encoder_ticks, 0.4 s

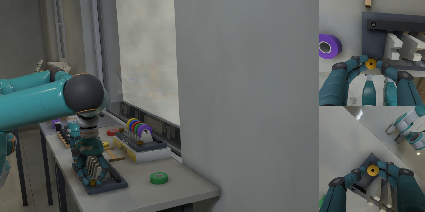R joints 124 71 -95 131 93 -73 -49, 397 -155 40, 0 -1 -100, -69 72 0, 23, tips 0 -20 145, 12 19 146, -12 20 146. L joints 117 60 -83 127 -89 80 4, 395 96 42, 0 1 -100, 1 -100 -1, 17, tips 0 18 145, 12 -16 145, -12 -17 146. Torso joints 342. Base. Camera 182 -1313 487, 36 91 -18, 92 -38 -6
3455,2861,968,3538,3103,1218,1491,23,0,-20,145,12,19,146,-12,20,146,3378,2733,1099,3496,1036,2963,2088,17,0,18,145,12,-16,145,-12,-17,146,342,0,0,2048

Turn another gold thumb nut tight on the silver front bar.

3454,2860,967,3537,3102,1219,1492,23,0,-20,145,12,19,145,-12,20,146,3363,2734,1113,3497,1034,2973,1551,2,0,8,141,12,-10,143,-12,-9,144,342,0,0,2048
